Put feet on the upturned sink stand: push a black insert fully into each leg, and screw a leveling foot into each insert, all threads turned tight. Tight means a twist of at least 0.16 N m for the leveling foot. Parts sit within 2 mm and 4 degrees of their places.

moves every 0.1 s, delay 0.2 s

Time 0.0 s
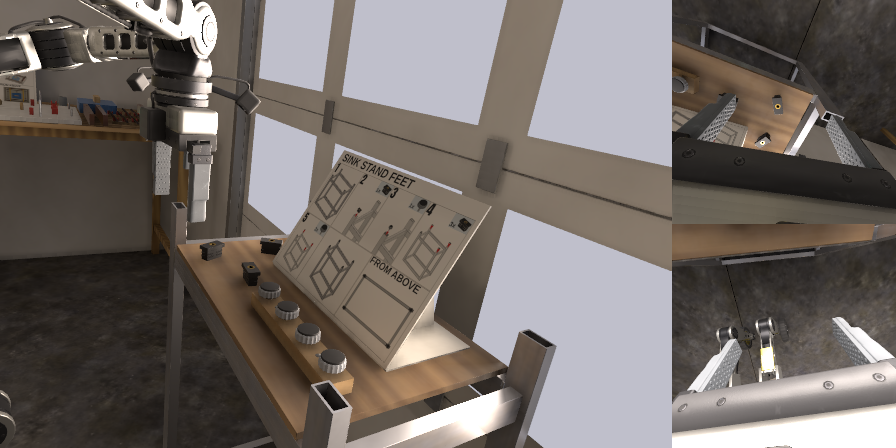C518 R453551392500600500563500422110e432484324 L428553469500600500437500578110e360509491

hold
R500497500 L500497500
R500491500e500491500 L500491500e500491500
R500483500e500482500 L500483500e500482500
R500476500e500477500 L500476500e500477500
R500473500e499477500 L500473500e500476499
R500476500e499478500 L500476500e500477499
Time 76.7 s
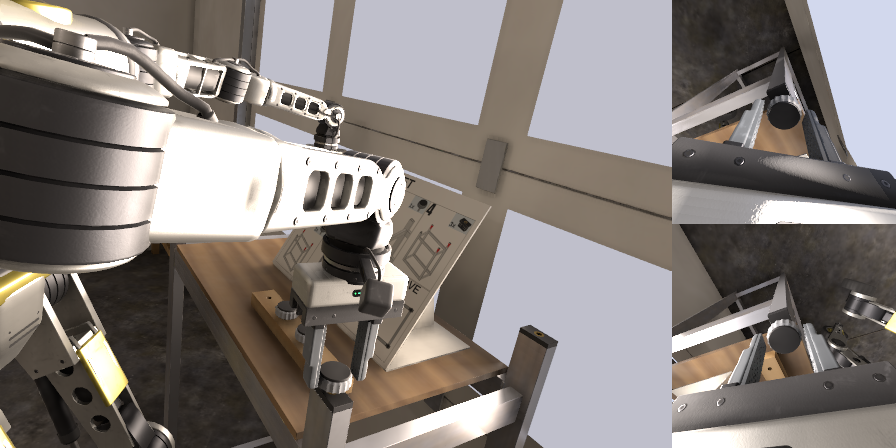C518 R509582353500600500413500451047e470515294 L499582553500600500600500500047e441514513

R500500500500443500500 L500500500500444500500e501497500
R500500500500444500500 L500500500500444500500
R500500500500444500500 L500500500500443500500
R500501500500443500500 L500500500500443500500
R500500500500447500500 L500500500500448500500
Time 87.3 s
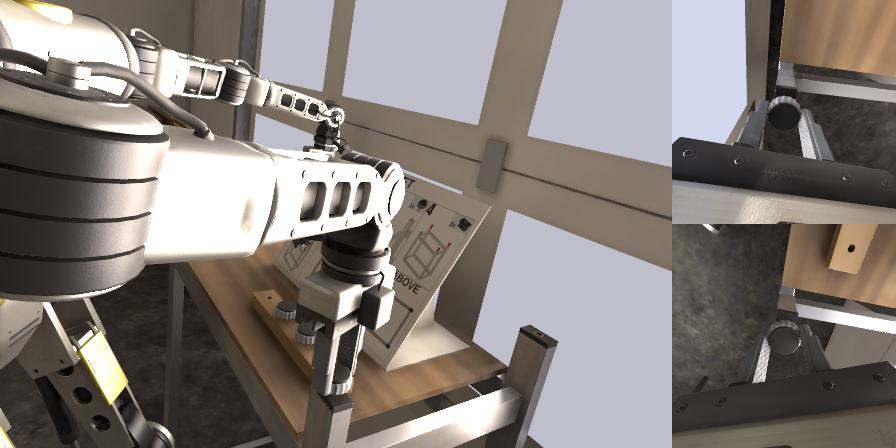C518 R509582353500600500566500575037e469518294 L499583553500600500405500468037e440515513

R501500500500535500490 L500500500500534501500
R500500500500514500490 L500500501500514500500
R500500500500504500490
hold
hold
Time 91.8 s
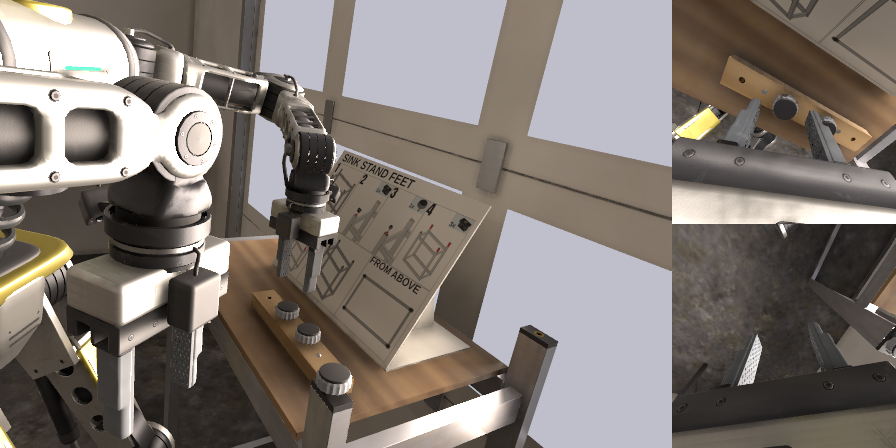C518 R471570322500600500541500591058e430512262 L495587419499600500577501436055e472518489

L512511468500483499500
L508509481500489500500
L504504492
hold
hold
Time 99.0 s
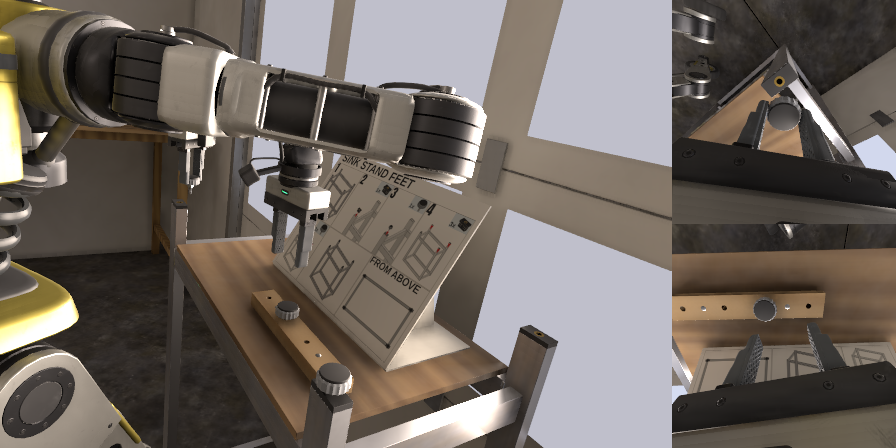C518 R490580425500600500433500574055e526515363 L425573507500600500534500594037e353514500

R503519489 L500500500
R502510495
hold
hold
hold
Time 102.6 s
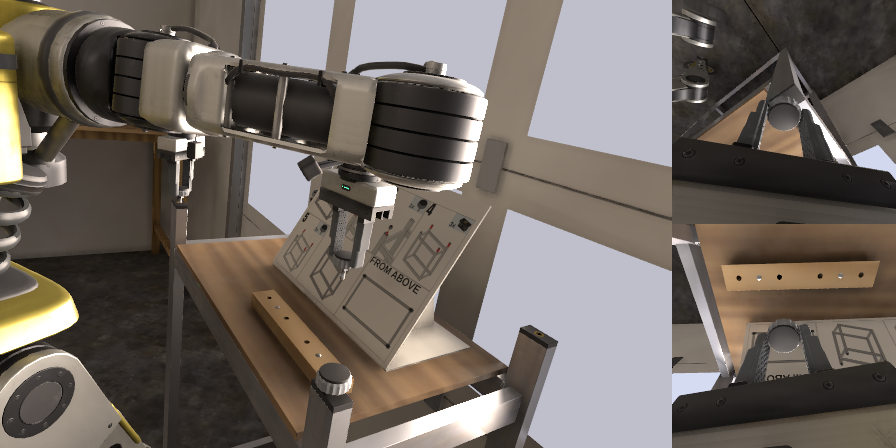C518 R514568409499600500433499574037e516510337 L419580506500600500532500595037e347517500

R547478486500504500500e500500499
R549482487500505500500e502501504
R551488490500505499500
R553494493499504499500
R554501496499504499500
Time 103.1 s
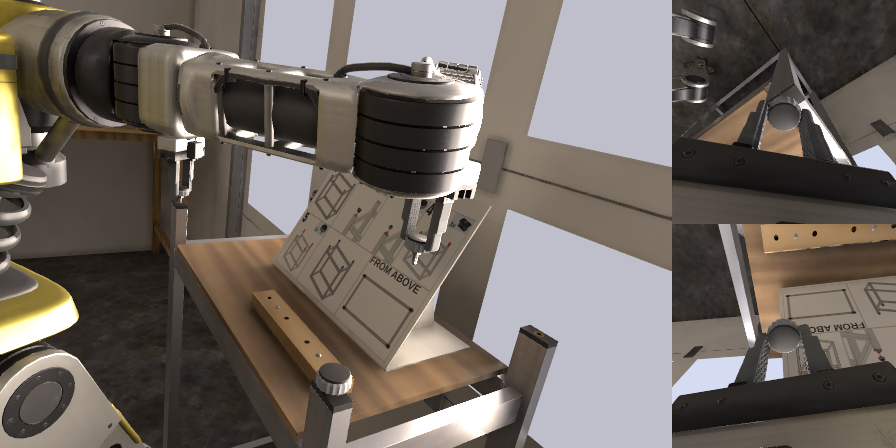C518 R539555401499600500438499578037e515511334 L419580506500600500532500595037e347517500

R554507499500504499500
R552514502500504499500
R550520504500504499500
R547528505499503499500
R541533506499502498500
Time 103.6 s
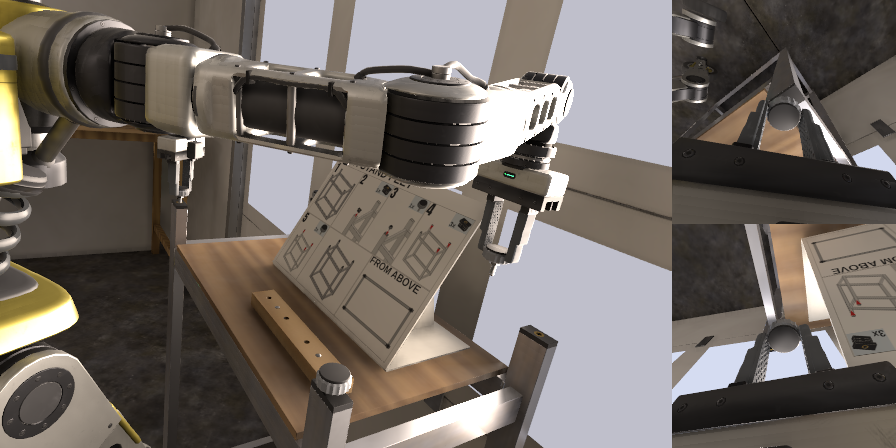C518 R567556399499600501444499583037e521511345 L419580506500600500532500595037e347517500

R528532505499502498500
R516527502
R507517501
hold
hold
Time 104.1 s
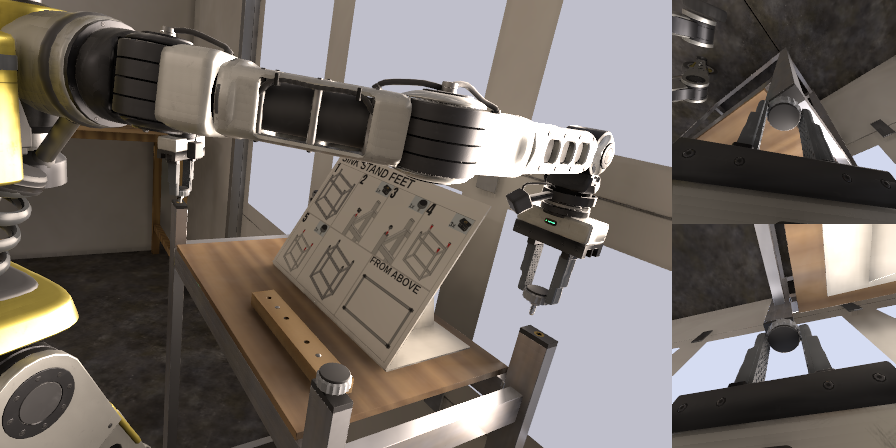C518 R585571401499600500448500585037e526514361 L419580506500600500532500595037e347517500

hold
R505501500e501497505
R510503500
R510506500
R507510500
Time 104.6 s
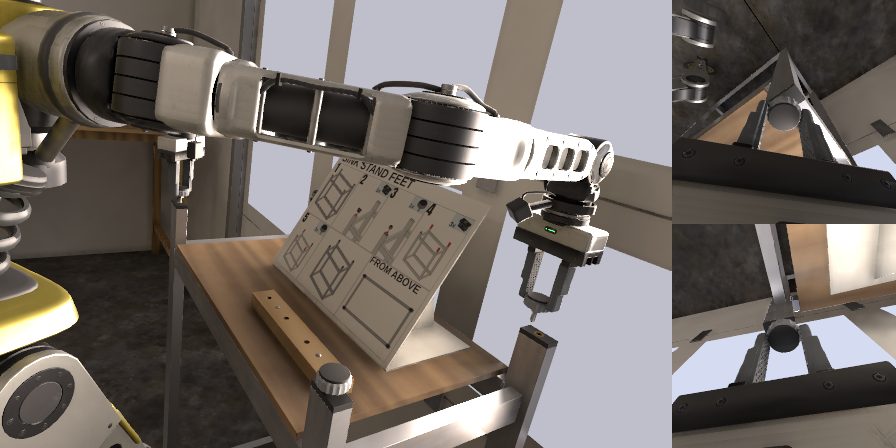C518 R586573401500600499448500585037e526514362 L419580506500600500532500595037e347517500

R503509500
R501508500
R500508499
R500508500501500500500
R500505500
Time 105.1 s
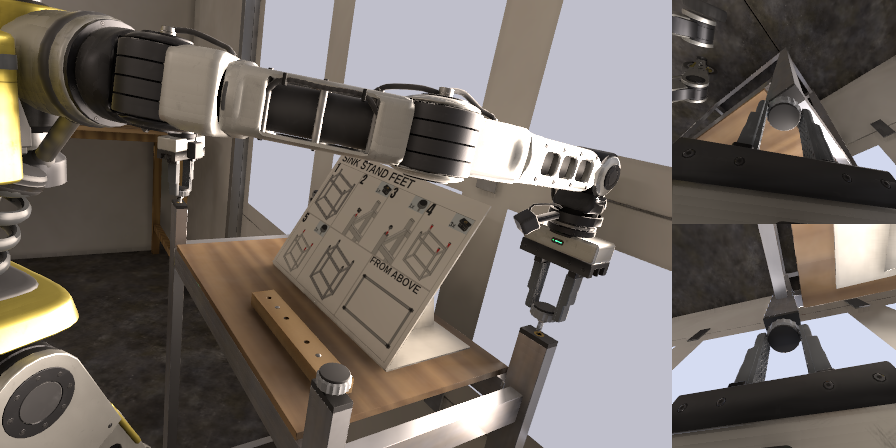C518 R590577401500600499448500585037e526515367 L419580506500600500532500595037e347517500

hold
hold
R500503500 L500503500
R500507500 L500507500
R500506500 L500506500
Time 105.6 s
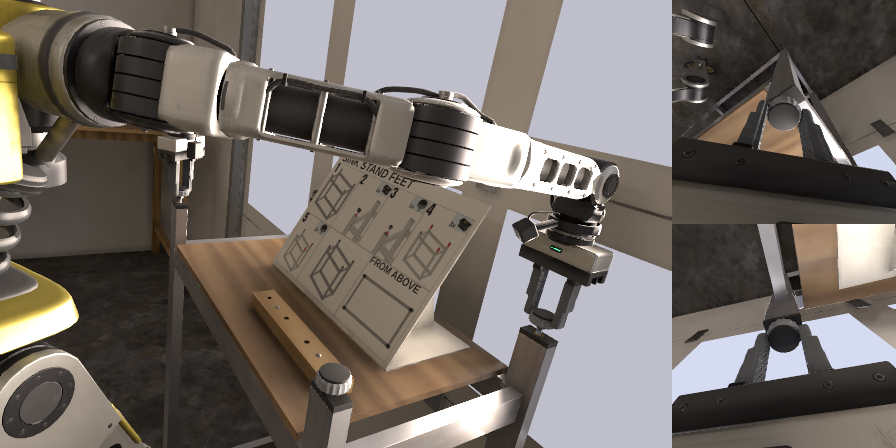C518 R590579401500600500448500585037e526515367 L419580506500600500532500595037e347517500

R500503501500504500500 L500503499500504500500
R499503501500523500500 L501502499500523500500
R499503501500544500500 L501502499500544500500
R499503501500554500500 L501502499500554500500
R499503501500556501500 L501502499500556500500
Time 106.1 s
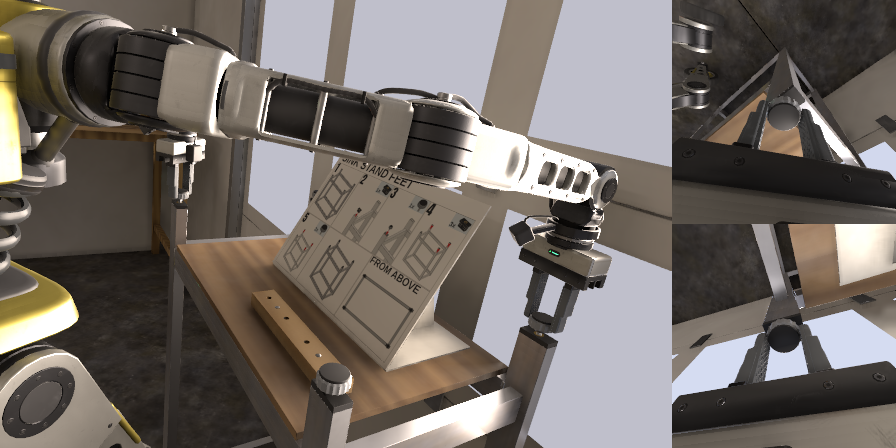C518 R590581401501600500460500592037e526516367 L419581506500600500544499590037e348518500

R500503501500556501500 L501502499499557500500e500497500
R499502501500556501500 L501502499500557500500
R499502501500557500500 L500502499500557500500
R499502501500557500500 L500502499500557500500
R499502501500556501500 L500502499500557500500
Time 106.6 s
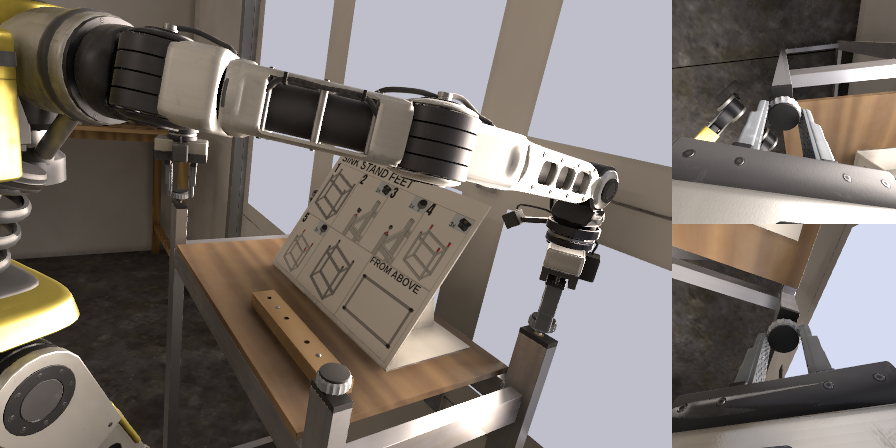C518 R590581401500600500556500583037e526516367 L419581506500600500600500510037e348516500

R500502501500556501500 L500502499500557500500
R500502501500557500500 L500501499500556500500
R499502501499557500500 L500501499500556501500e503495501
R500502501500557500500e501499501 L500501500500557501500
R500502501500553501510 L500501500499553500510
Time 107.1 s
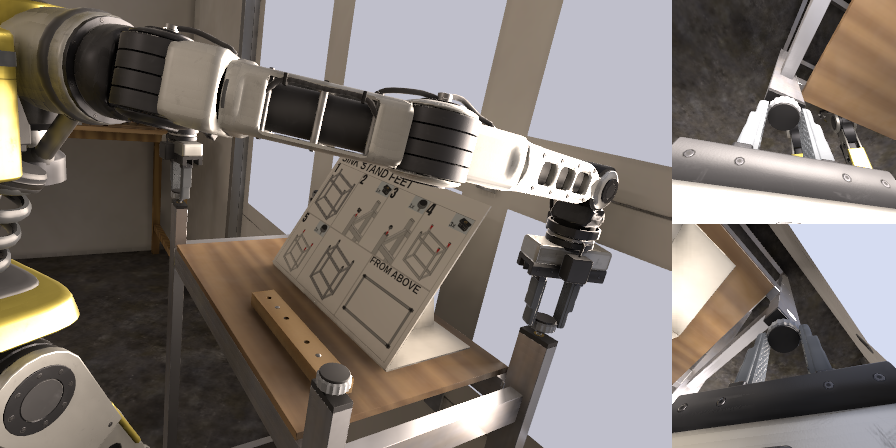C518 R590581401500600500600500494037e526516367 L419581506500600500559500419037e348516500

R500502501500534500500 L500501500500533500500
L500501500500512500500
R500500500500502500500
R500499500500496500500 L500500500500496500500
R500499500500476500500 L500500500500476500500
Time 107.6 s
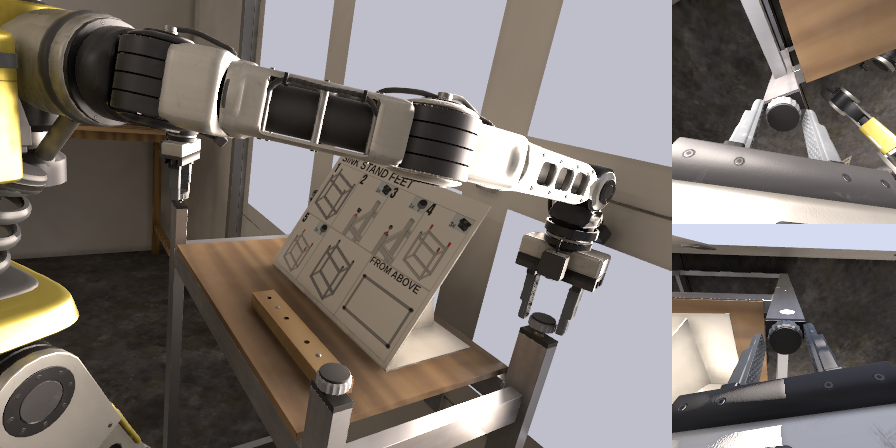C518 R590581401500600500571500430047e526516367 L419582506500600500491500400047e348514500

R500500500500456500500 L500500500500456500500
R500501500500446500500 L500500500500446500500
R500500500500444500500 L500500500500444500500
R500500500500443500500 L500500500500443500500
R500500499500443500500 L500500500500443500500
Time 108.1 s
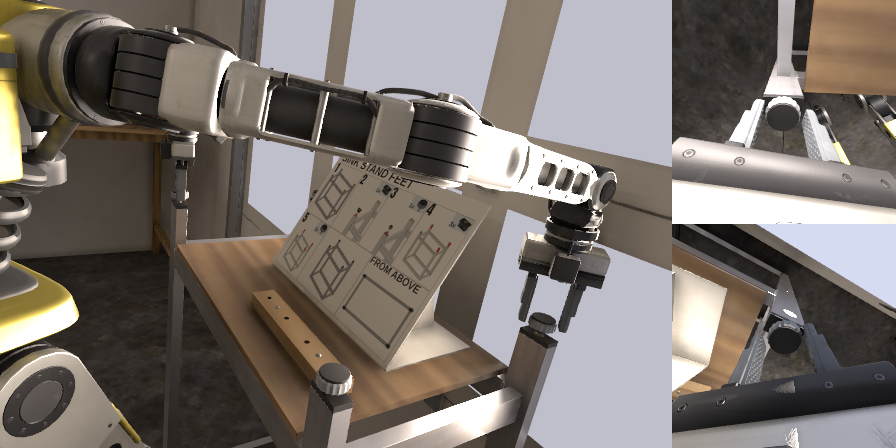C518 R590581401500600500597500476047e526516367 L419582506500600500544500410047e348515500

R500500500500443500500 L500500500500443500500
R500500500500444500500 L500500500500444500500
R500500500500444500500 L500500500500444500500
R500500500500444500500 L500500500500444500500e499500500
R500500500500443500500 L500500500500443500500
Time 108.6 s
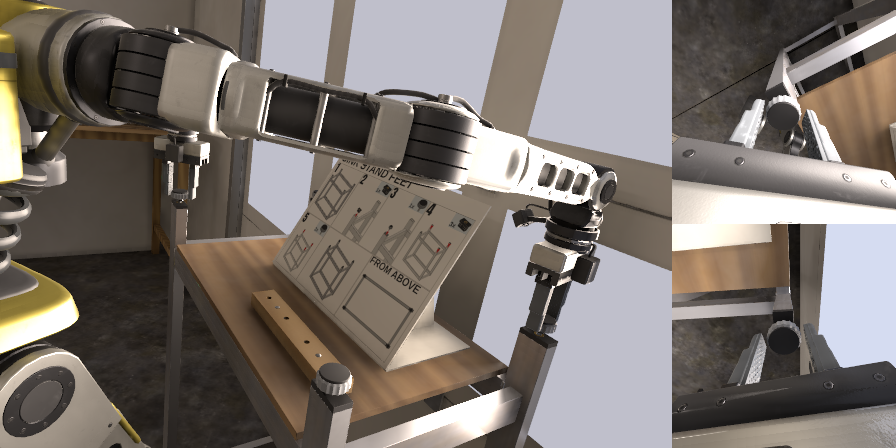C518 R590581401500600500569500572047e526516367 L419582506500600500600500493047e348517500

R500500500500447500500 L500500500500447500500
R500500500500467500500 L500500500500467500500
R500500500500488500500 L500500500500488500500
hold
R500500500500500500484 L500500500500500500484
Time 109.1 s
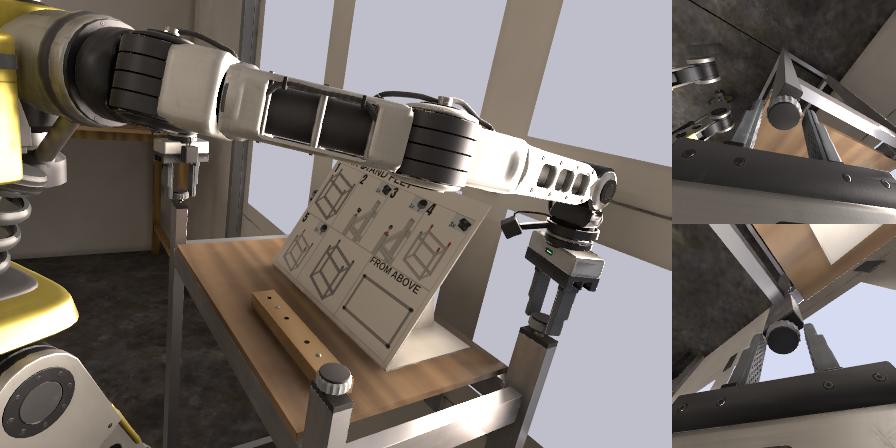C518 R590581401500600500486500599047e526517367 L419582506500600500567500574047e348517500

hold
hold
hold
R500500501500504500500 L500500500500504500500
R500501501500523500490e500496501 L500500500500523500500
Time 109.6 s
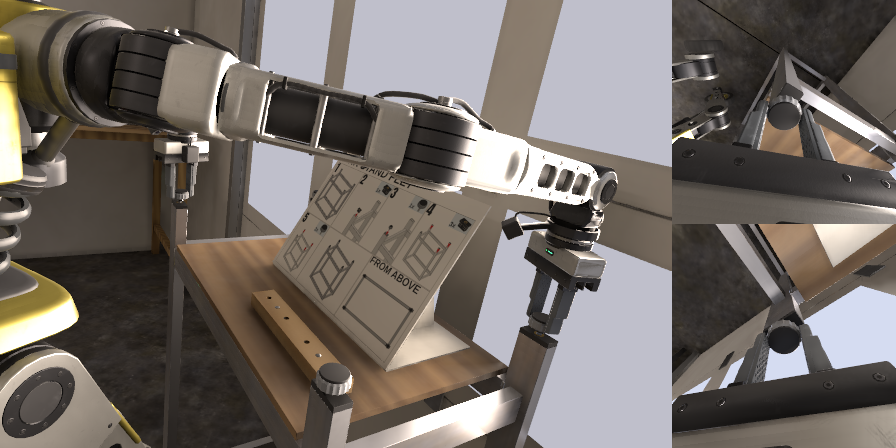C518 R590581401500600500484500599038e526517367 L419582506500600500566499575037e348518500

R500501501500544500500 L500500500500544500490
R500501500500555500500 L500500500500555501500
R500501500500556500500 L500500500500557501500
R500501500500556500500 L500501500500556500500
R500501500500557500500 L500501500500556500500e499497500
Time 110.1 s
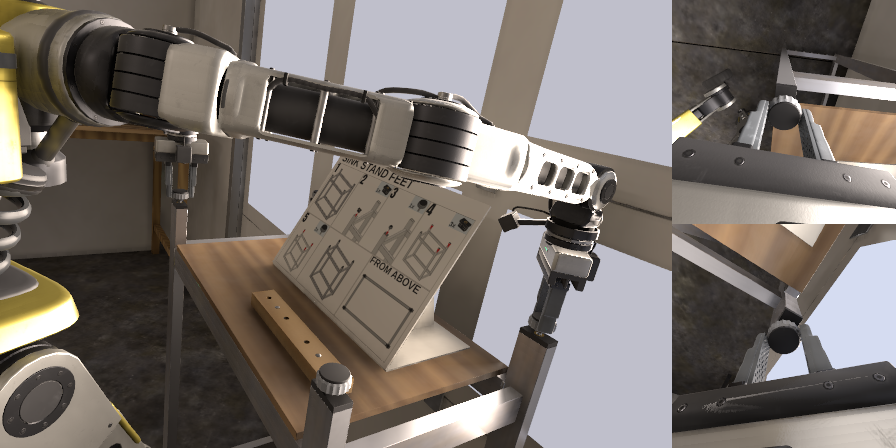C518 R590581401500600500547500588038e526516367 L419582505500600500598500521037e348517500

R500501500500557500500 L500501500500557500500
R500501500500556500500 L501501500500557500500
R500501500500556500500 L501501500500556500500
R499501500500557501500 L501501500500556500500
R499501500500557501500 L501501500500557500500
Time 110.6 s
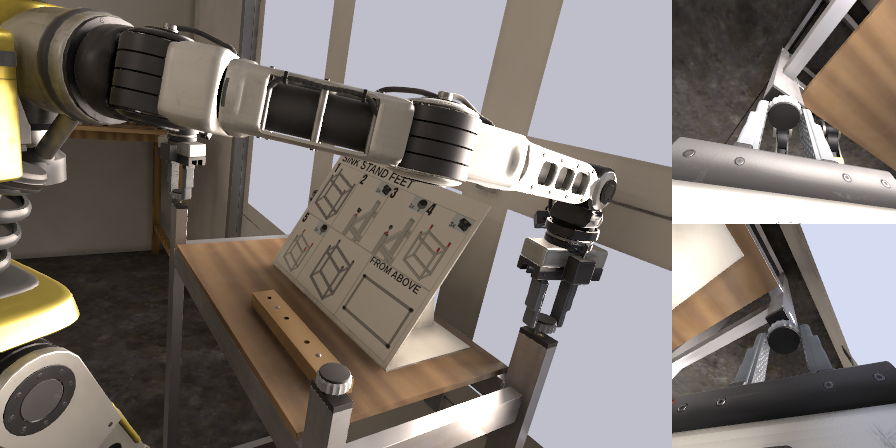C518 R590581401501600500599499515038e526516367 L419582506500600500574500433037e348516500

R499501501500553500510 L501501500500553499510e500497500
R499501501500533500509 L501501500500534499500
R499501500500512501500 L501500500500513500500
R500500499 L500500500
R500499500500496500500 L500499500500496500500
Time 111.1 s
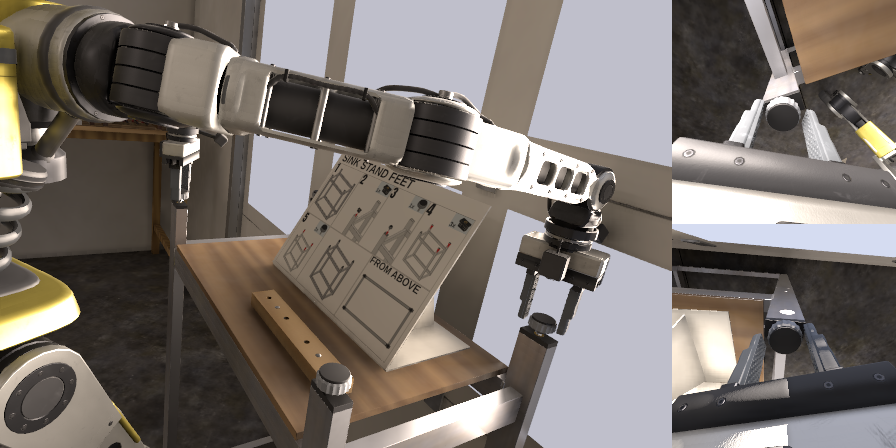C518 R590581401501600500573499431047e526515367 L419582506500600500493500400047e348515500

R500499500500477500500 L500500500500476500500
R500500500500456500500 L500500500500455500500
R500500500500446500500 L500500500500445500500
R500500500500444500500 L500500500500444500500e498501500
R500500500500443500500 L500500500500444500500
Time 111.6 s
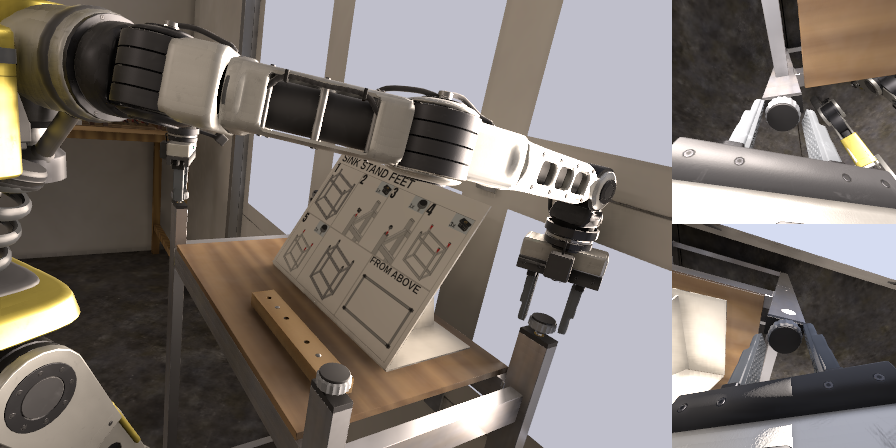C518 R589581401500600500594500466047e526516367 L419582506500600500534500406047e348516500

R500500500500443500500 L500500500500444500500
R500500500500444500500 L500500500500443500500e498500500
R500500500500444501500e500498502 L500501500500443500500
R501500500500443500500 L500500500500444500500
R501499500500443500500 L500499501500444500500
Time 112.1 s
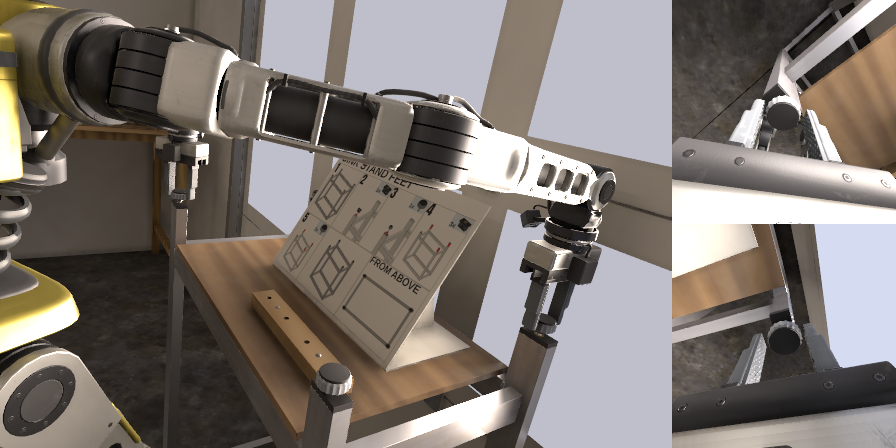C518 R589581401500600500577500564047e526516367 L419582505500600500598500483047e348517500

R500500500500444500500 L500500500500443500500
R500500500500448500500 L500500500500447500500
R500501500500467500500 L500500500500467500500
R500500500500487500500 L500500500500488500500
hold
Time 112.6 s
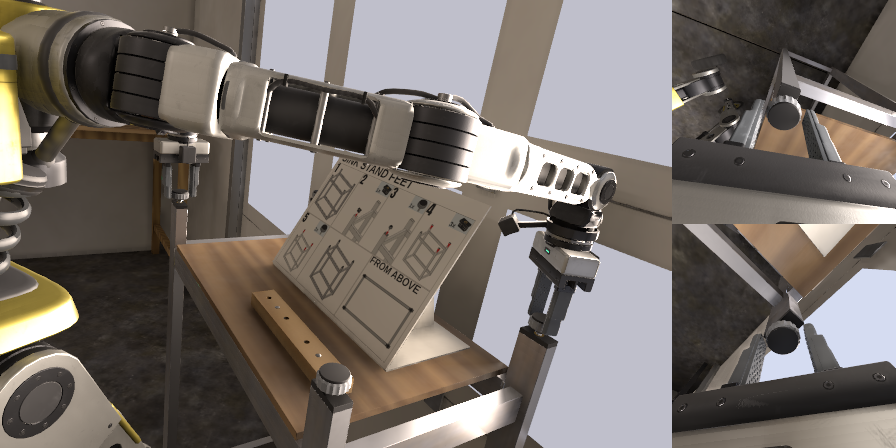C518 R590581401500600500495500600047e526516367 L419582506500600500573500568047e348518500

R500500500500500500484 L500500500500500500484
hold
L500500500
hold
R500500501500504500500 L500500500500504500500
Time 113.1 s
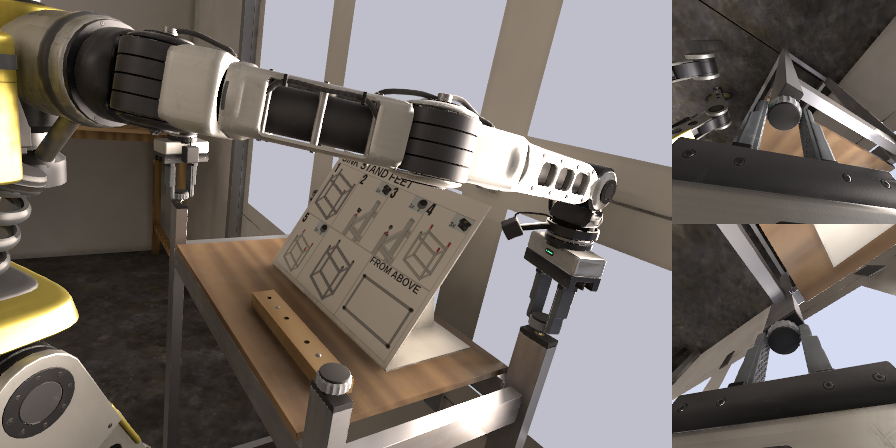C518 R590581401500600500484500599037e526516367 L419582506500600500566500575038e348518500

R500500501500524500500 L500500500500523500490e500497500
R500500501501544500490 L500500500500544500500
R500500500501554500500 L500500500500555500500
R500500500500556500500 L500500500500557500500
R500500501500557500500 L500500500500556500500
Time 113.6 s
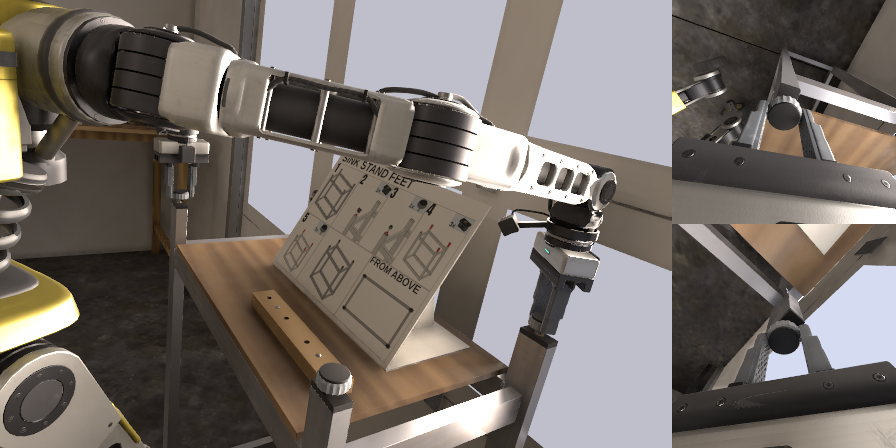C518 R590581401500600500517500599037e526516368 L419582506500600500587500550037e348517500

R500500501500557500500 L500500500500556500500
R500500500500556500500 L501500500500557500500e502495501
R500500500500556500500e500499500 L501500500500557500500
R500500500500557500500 L501500500500557499500
R499500500500557500500 L501501500500557499500
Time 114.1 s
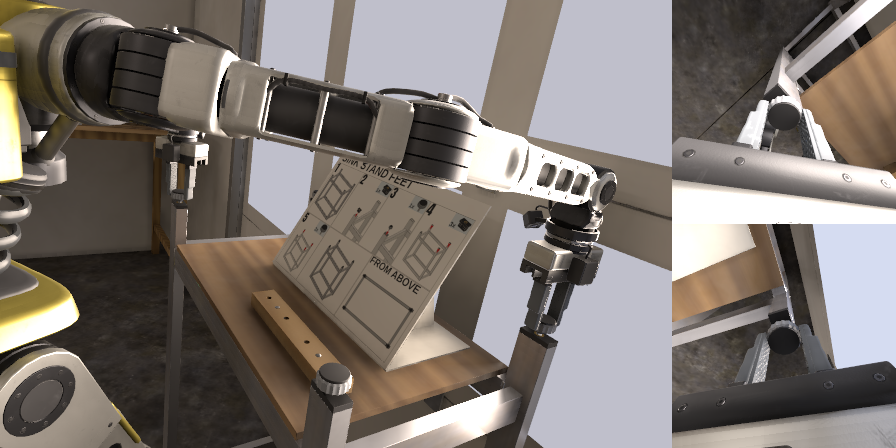C518 R590581401500600500594500535037e526517368 L419582506499600500587500450037e348516500

R499501501500557500500 L501501500500556499500
R499500500500553500510 L501500500500552499510
R499500500500533501500 L501500500500534499500
R500500499501512500500
R500500500501502500500
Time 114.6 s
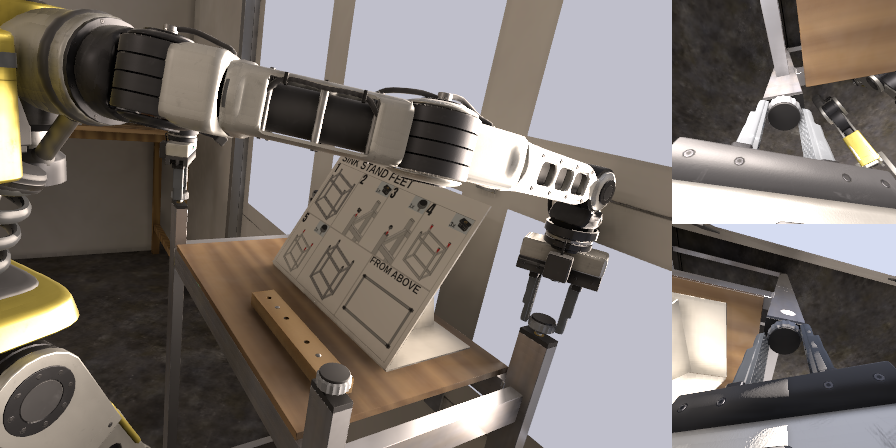C518 R590581401500600500578499438047e526516368 L419582506499600500503500400037e348515500

R500500500
hold
hold
hold
R500500500500477500500 L500500500500477500500
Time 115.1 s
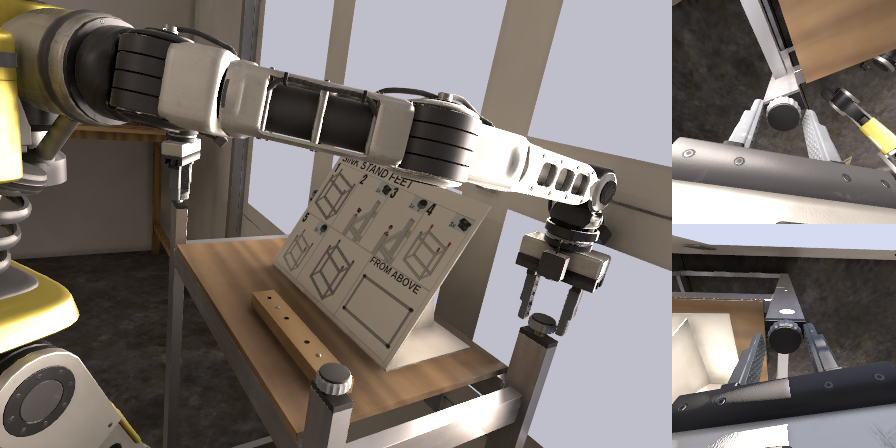C518 R590581401500600500571500430047e526516367 L419582506500600500492500400047e348515500

R500500500500453500500 L500500500500454500500
R500500500500444500500 L500500500500444500500
R500500500500444500500 L500501500500444500500
R500500500500444500500 L500500500500444500500
R500500500500443500500 L500500500500443500500e499500500
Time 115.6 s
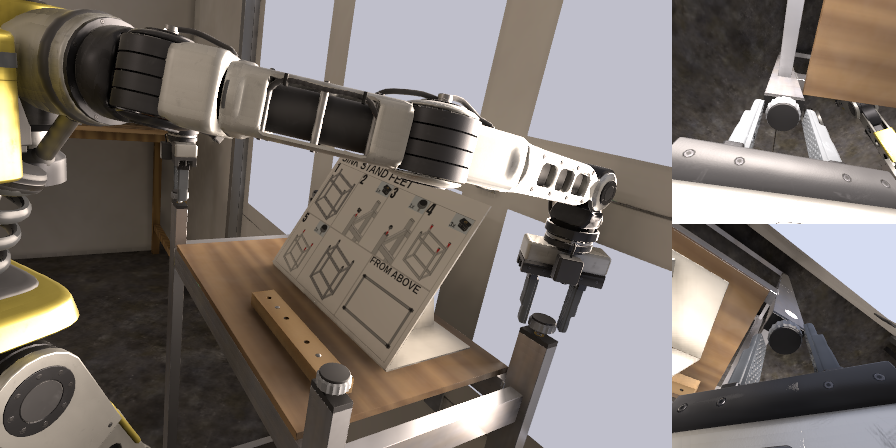C518 R589582401500600500599500486047e526516367 L419582506500600500553500415047e348516500

R500500500500443500500 L500500500500443500500
R501500500500444500500 L500500500500444500500
R500500500500444500500 L500500500500444500500
R500500500500443500500 L500500500500443500500
R500500500500443500500 L500500500500443500500e499499500
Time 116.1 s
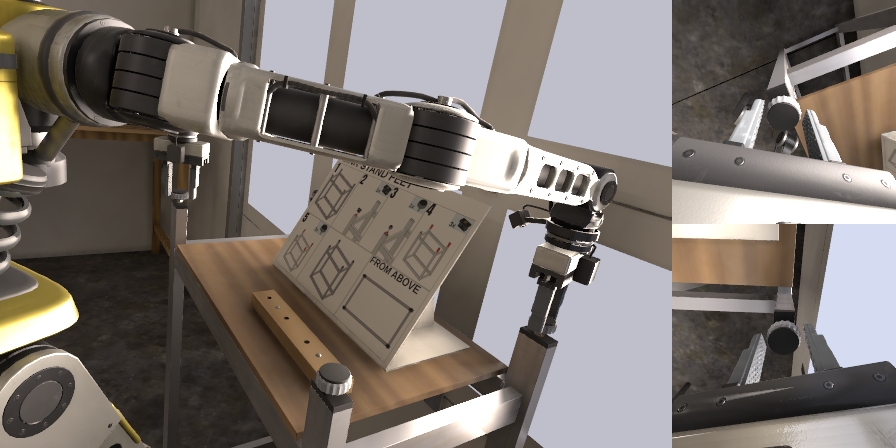C518 R590581401500600500562500579047e526517368 L419582506500600500600500503047e348517500

R500500500500448500500 L500500500500447500500
R500500500500467500500 L500500500500467500500
L500500499499488500500
R500500500500498500500 L500500500
R500500500500500500484 L500500500500500500483
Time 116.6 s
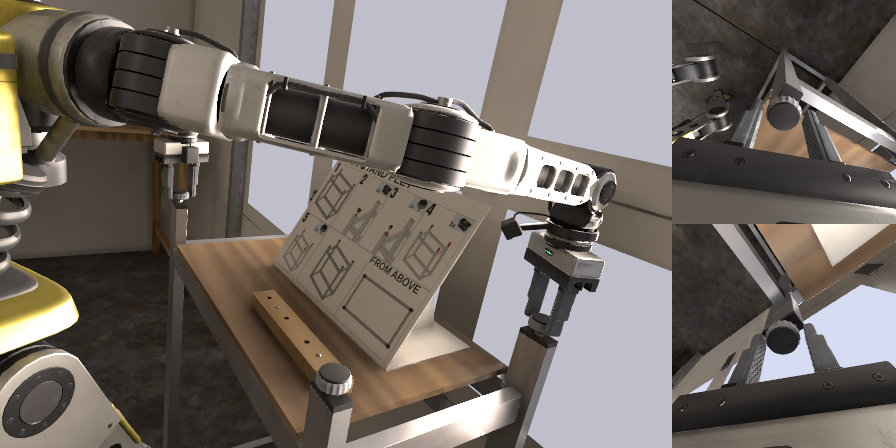C518 R590581401500600500484500599047e526517368 L419582506500600500566500575047e348517500

hold
hold
L500500500
R500500500500504500500 L500500500500504500500
R500500500500523500490e499496499 L500500500500523500500
R500500500500544500500 L500500500500544500490
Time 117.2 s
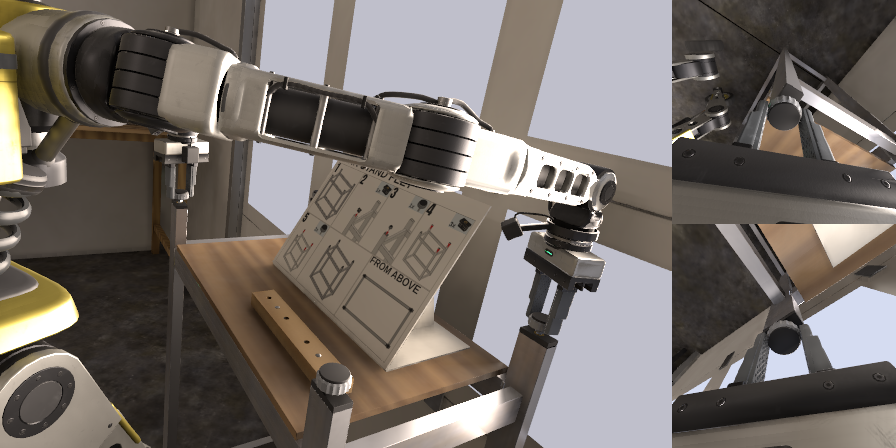C518 R590581401500600500484500599038e526517368 L419582506500600500566500575037e348517500

R500500500500554500500 L500500500500555500500
R500500500500556500500 L500500500500557500500
R500500500500557500500 L500500500500557500500
R499500500500557500500 L500500500500556500500e500497500
R499500500500557500500 L501500500500556500500
